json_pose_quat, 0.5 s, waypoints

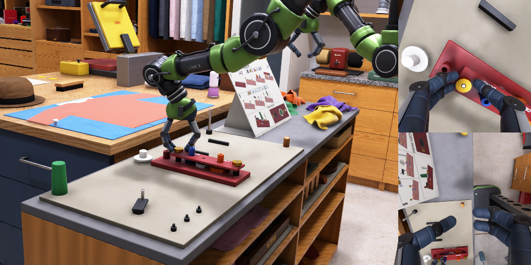R 364 -323 323, -5 0 -100, -100 -4 5, 25, tips 0 -22 129, 12 21 131, -12 21 131. L 568 176 72, 1 1 -100, -89 -45 -2, 27, tips 0 23 144, 12 -19 146, -12 -24 146. Base. Camera -113 1282 480, 47 -84 -27, -87 -50 5
{"right": {"position": [0.364, -0.323, 0.323], "rotation": [0.017, 0.719, -0.694, -0.019], "gripper": 0.025, "thumb": [0.000, -0.022, 0.129], "index": [0.012, 0.021, 0.131], "middle": [-0.012, 0.021, 0.131]}, "left": {"position": [0.568, 0.176, 0.072], "rotation": [0.009, -0.851, 0.524, -0.002], "gripper": 0.027, "thumb": [0.000, 0.023, 0.144], "index": [0.012, -0.019, 0.146], "middle": [-0.012, -0.024, 0.146]}, "base": [0.000, 0.000, 0.000]}

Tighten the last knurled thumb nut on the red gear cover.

{"right": {"position": [0.364, -0.322, 0.324], "rotation": [0.018, 0.719, -0.694, -0.019], "thumb": [0.000, -0.021, 0.130], "middle": [-0.012, 0.020, 0.131]}, "left": {"position": [0.570, 0.180, 0.071], "rotation": [0.010, -1.000, 0.013, 0.000], "gripper": 0.026, "thumb": [0.000, 0.023, 0.145], "middle": [-0.012, -0.023, 0.146]}}
